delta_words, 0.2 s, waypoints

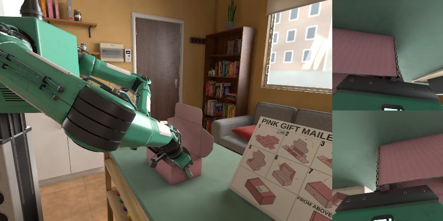R 93 411 705, 45 86 25, -50 1 87, 9. L -23 411 894, 42 85 32, -51 -8 86, 24. Base. Camera 436, 0 21 98, 100 -1 0

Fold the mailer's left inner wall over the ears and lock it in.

R right 2 down 8 near 2 tipaway 1 tipright 2 open 17 L right 3 down 8 away 2 tipright 3 B500500500
